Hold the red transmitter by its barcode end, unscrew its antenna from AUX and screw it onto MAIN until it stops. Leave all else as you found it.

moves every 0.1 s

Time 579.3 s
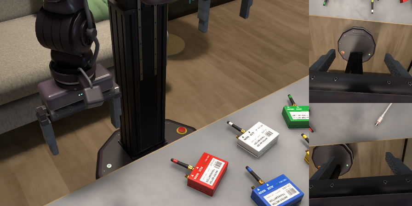C540 R468614359500600500417500444110e410523399 L537590424500600500417500444110e593493470

R500499502 L500499502
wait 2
R499500501500500499500 L501500501
R499501501500499498500
R498502502501499497500
R499503503501498497500
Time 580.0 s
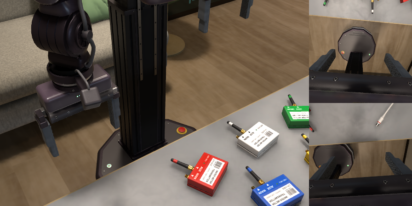C540 R468615359503600501417503444110e408526400 L537590424500600500417500444110e593493470

R500504503501498496500
R501505504502497495500
R503506505502496495500
R505508505502495494500e494516502
R508509506502494493500e494522501
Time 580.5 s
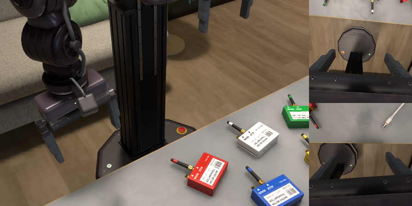C540 R469618361512599505422513439110e404532401 L537590424500600500417500444110e593493470

R512509507502493492500e495525500
R516510508502492492500e497526498
R520511509502490491500e500527496
R524510510502488491500
R529509510501486490500
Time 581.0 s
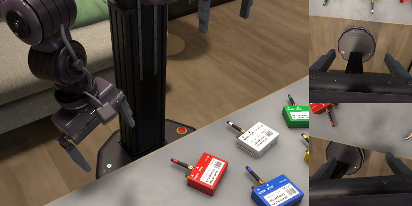C540 R479624364527596513438527427110e404546400 L537590424500600500417500445110e593493470

R532509512501485490500e508526490
R535506512500483490500e513521486
R539503512498481490500e517520483
R540503515498480491500e520520482
R540501515497479492500e523518481
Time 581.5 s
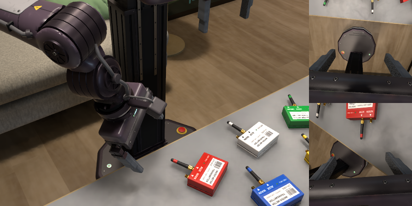C540 R499628371537590524472536411110e411558393 L537590424500600500417500444110e593493470

R539499514496478493500e526511479
R537498514495477494500e527505479
R535496513494476495500e529501479
R532495512493476496500e530498480
R528495511492477497500e530492481
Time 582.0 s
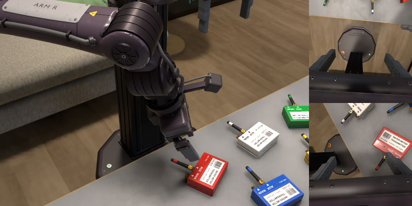C540 R519627377534588532517527405110e426560382 L537590424500600500417500444110e592493470

R524495509491477498500e529487483
R520494506490477499500e530484484
R516495503490478501500e529482487
R512495500490480502500e529480488
R509494496489481502500e525477490
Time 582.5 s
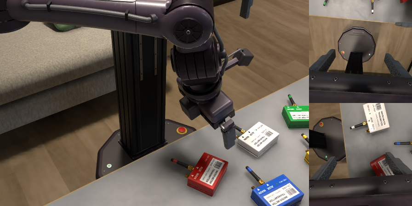C540 R529625379522594527556511418110e442551374 L537590424500600500417500444110e592493470

R506494494489483503500e524477494
R503493492490484504500e522476495
R501493490490486504500e522476498
R500493489490488504500e517478499
R499492489491489504500e515480500
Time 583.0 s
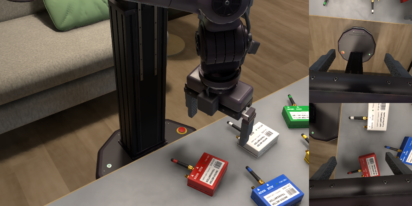C540 R531622374509599513577501437110e453538372 L537590424500600500417500445110e592493470

R498492489492490504500e515481501
R497493489493492504500e513483502
R497493491494494504500e511486502
R498494493496495503500e510488502
R499495495497497502500
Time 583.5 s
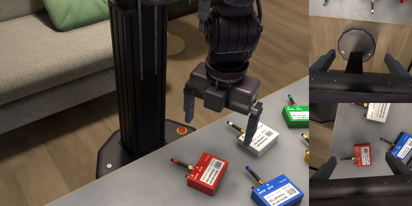C540 R529618368501600502586500449110e458529373 L537590424500600500417500444110e592493470

R499497497498498501500
hold
R500499501499500500500
hold
hold
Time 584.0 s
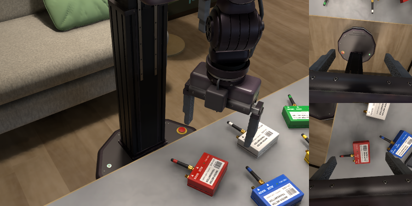C540 R529618367500600500587500450110e458528373 L537590424500600500417500444110e592493470

hold
hold
R500499502
R500499503
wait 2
R500513501500500500464e507498500 L503502495497497507460
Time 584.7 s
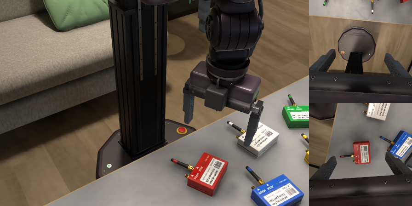C540 R529618367501600500587500450110e458528373 L537590423499600500417499444110e592493470

R501527501e511502499 L506505489495493514460
R502533500e511510497 L509507487494492516460
R501534500e507521495 L509506487493492516460
R500531500 L507505487493492516460
R499527500500500500476 L506505487494492516460
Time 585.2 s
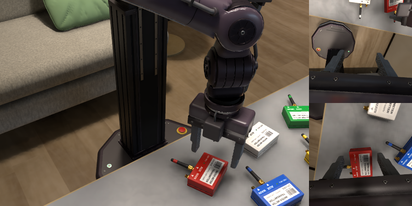C540 R530636366500600500587500450068e462534371 L542594415470594486432468434070e611505477

R499522501 L507505487494493516460
R500517501499500500460 L508504486494493516500
R501509501499500500460 L509504486494492516500
R500504501500500500490 L509504486493492516500
R500504501500500500490 L509505486493492516500
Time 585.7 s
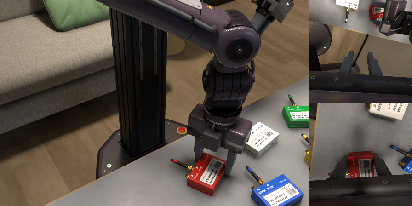C540 R529642366500600500587500450055e464538371 L546596407446579469455443432030e625521488

R500504501500500500490 L509504485494492516500
L509503485494492516500
L509503485494492516500
L510504485494492516500
L510503485494492516500
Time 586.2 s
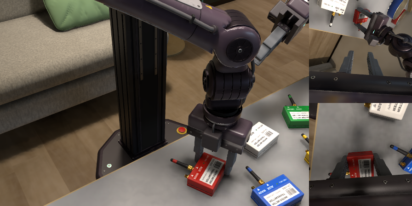C540 R529642366500600500587500450055e464538371 L551599399432555452486426434030e631536497

L510502486493492516500
L510503486493492516500
L510503486494492516500
L510502487494493515500
L506501492496496509500
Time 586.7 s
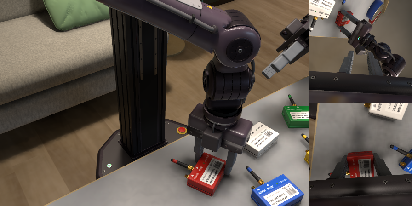C540 R529642366500600500587500450055e464538371 L557600391427529438517419443030e632549502

hold
hold
hold
L500500500
R500501501
R500489501500501498500
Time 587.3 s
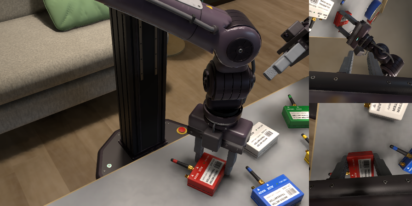C540 R530641367500600500587500450055e464538371 L557601391427528437518419444030e632550502

R500474500500503496500
R501463498501506491500
R501462495501509487500e465491505
R501464490501511485500e462495507
R501466485501511484500e463499509
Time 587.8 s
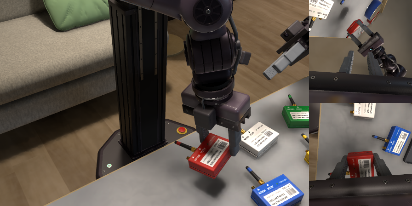C540 R531623363521598500576483437055e448534373 L557600391427528437518419444030e632550502

R501470481501511485500e465502510
R500474481502513486500e472504510 L499500500e499498497
R500484489509527491500e484505505 L495501497500499501500e500499490
R500493496516543496500e495505501 L489503493501499501500
R500500500519549499500e503507498 L486505490502500501500
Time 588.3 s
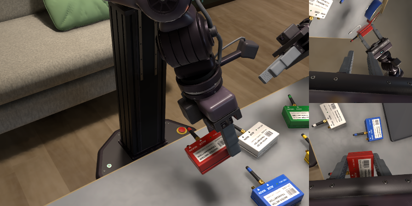C540 R531614356537593498529486405055e434536377 L554601388428528437519420443030e632550499

R500500501520550499500 L485506488502500502500
R499499501520551499500 L483506487501499502500
R499499502520550499500e502503499 L482506487501499501500
R500499502520550499500 L483506487502499501500
R500499501518547499500 L485505488
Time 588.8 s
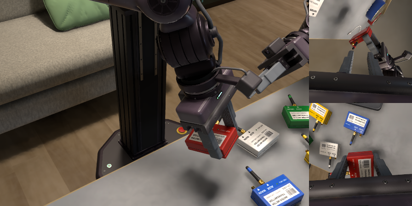C540 R531614356537593498439522424055e434539377 L545605380427528437522422441030e629554487

R500499501511529499500 L487505490501499501500
R500499501504510500500 L489504492
L494502496
R500499502500500500500 L498500500500500501500
hold
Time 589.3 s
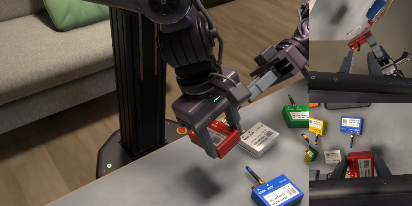C540 R531614356537593498427527437055e434540377 L541607377427527437523423440030e627556482

hold
L500499502
hold
L496502497500500500488
L487507489
L482510485
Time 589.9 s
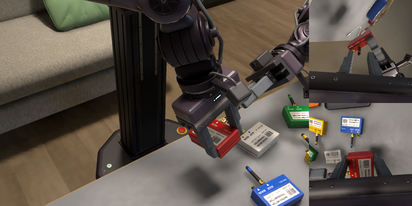C540 R531614356537593498427527437055e434540377 L537609374427527437523423440030e625558479

L483509485
L488506490
hold
L500500502
L500500502500499500482
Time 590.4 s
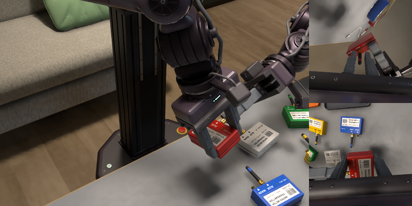C540 R531614356537593498427527437055e434540377 L533611370427527437524423440011e622561473

hold
L500499501
hold
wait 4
L500498502
hold
